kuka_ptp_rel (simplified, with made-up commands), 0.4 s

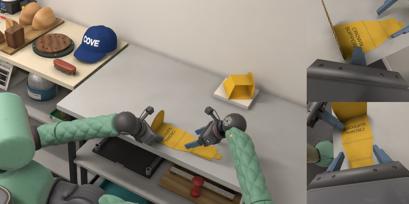R joints -27 85 35 113 -55 72 -56, 607 -509 39, 20 67 -71, 96 -28 0, 87. L joints 61 -4 -66 112 -150 89 43, 592 -374 17, 50 -56 -66, -75 -66 0, 0. Torso joints 454. Camera -713 -557 1256, 77 13 -63, 22 -97 7

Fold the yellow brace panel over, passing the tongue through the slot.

R: PTP_REL {A1 -1.50, A2 -5.18, A3 4.42, A4 -3.98, A5 -1.62, A6 7.52, A7 -4.03}
L: PTP_REL {A1 0.02, A2 0.03, A3 0.07, A4 0.01, A5 0.07, A6 0.00, A7 -0.02}
